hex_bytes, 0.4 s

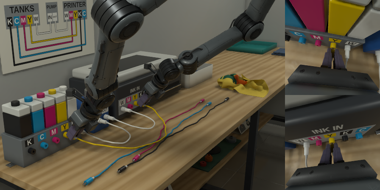R -1 508 1502, -52 78 36, 57 0 82, 12. L -235 509 1166, -52 78 36, 58 0 82, 12. Base. Camera 570, 0 30 95, 100 0 0

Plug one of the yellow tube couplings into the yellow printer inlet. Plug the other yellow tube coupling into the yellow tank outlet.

864804830800800800FEA8637FC830800800800FEC800800800
